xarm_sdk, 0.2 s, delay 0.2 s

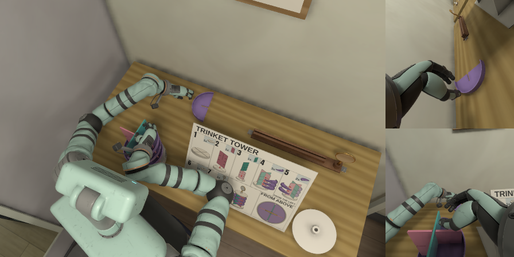R 316 220 281, 13 76 -64, 99 -9 9, 26, tips 13 20 104, 20 59 105, 6 59 105. L 594 285 105, 34 3 -94, -63 75 -20, 25, tips 13 -20 105, 20 -58 105, 5 -58 106. Base. Camera 125 -279 1222, 30 35 -89, 67 -74 -6
right.set_servo_cartesian([316.4, 220.1, 280.9, 172.2, -49.9, 90.8])
right.set_gripper_position(277)
right.move_thumb(13.0, 19.8, 104.1)
right.move_index(20.4, 58.5, 105.4)
right.move_middle(6.0, 58.8, 104.9)
left.set_servo_cartesian([594.1, 284.8, 105.3, -167.8, 15.9, -136.3])
left.set_gripper_position(264)
left.move_thumb(12.9, -20.1, 105.0)
left.move_index(19.8, -57.9, 105.3)
left.move_middle(4.9, -57.6, 105.6)
base.move(0.0, 0.0, 0.0)

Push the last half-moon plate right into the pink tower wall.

right.set_servo_cartesian([319.3, 213.7, 281.4, 172.4, -50.2, 90.6])
right.move_thumb(12.9, 19.9, 104.1)
right.move_index(20.4, 58.6, 105.4)
right.move_middle(6.3, 58.8, 105.0)
left.set_servo_cartesian([596.3, 279.6, 105.4, -168.2, 16.0, -136.4])
left.set_gripper_position(265)
left.move_thumb(12.7, -19.5, 104.7)
left.move_index(19.3, -58.6, 105.6)
left.move_middle(4.9, -57.7, 105.5)
base.move(-3.1, 11.2, -1.7)
